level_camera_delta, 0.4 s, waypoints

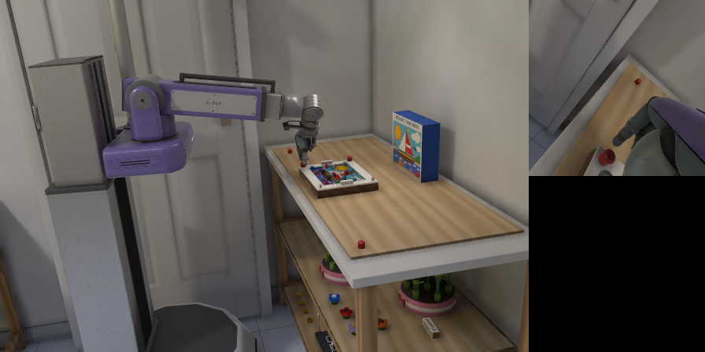R 94 513 1636, 1 100 0, -17 0 99, 16, tips 15 24 121, 15 72 123, 7 36 87, -9 32 79, -18 32 70. Base. Camera 582, -3 33 95, 100 8 0

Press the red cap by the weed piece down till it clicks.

R499493529500500500501t500500500i500500500m500500500r500499499l501499500 B500500500
